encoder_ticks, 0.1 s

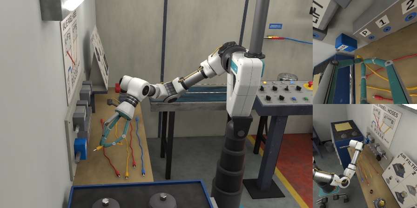R joints 49 13 -47 95 -138 70 5, 614 194 975, 47 56 -68, -44 -52 -73, 8, tips 0 -18 199, 6 -2 196, -6 -3 197. Torso joints 390. Base. Camera 427 1265 1656, -2 -91 -41, -100 0 4
2603,2193,1510,3133,476,2842,2108,8,0,-18,199,6,-2,196,-6,-3,197,390,0,0,2048

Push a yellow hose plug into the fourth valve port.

2592,2239,1535,3273,386,2953,2274,14,0,-17,199,-10,-5,190,10,-5,190,390,0,0,2048
